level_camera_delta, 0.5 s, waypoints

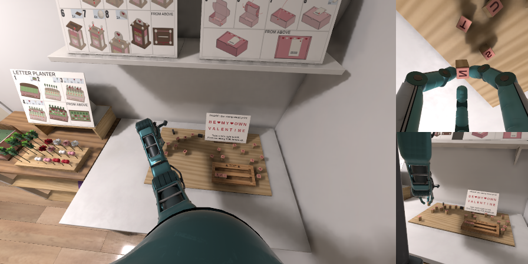R -238 699 487, 0 100 0, 26 0 -97, 25, tips 0 -17 152, 17 10 153, -22 13 153. Base. Camera 785, 0 76 64, 100 0 0

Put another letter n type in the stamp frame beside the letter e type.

R670459452494546498485t500506498i494496497m500500500 B500500500
